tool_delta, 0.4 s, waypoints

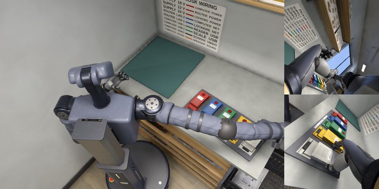R 461 1109 466, 1 100 1, -68 0 73, 51, tips 13 13 124, 24 78 125, 6 79 124, -10 43 56, -22 42 51. L -248 872 734, 70 -38 -60, -49 34 -80, 52, tips 15 -14 124, 21 -80 125, 4 -80 125, -12 -81 122, -27 -83 109. Base. Camera 1154, -12 80 58, 99 15 0

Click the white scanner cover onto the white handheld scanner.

R500498517500502499485t504537490i498483497m500484496r500500500l501500501 L497497504500499500500t500501500i500500500m500500500r500500500l499499501
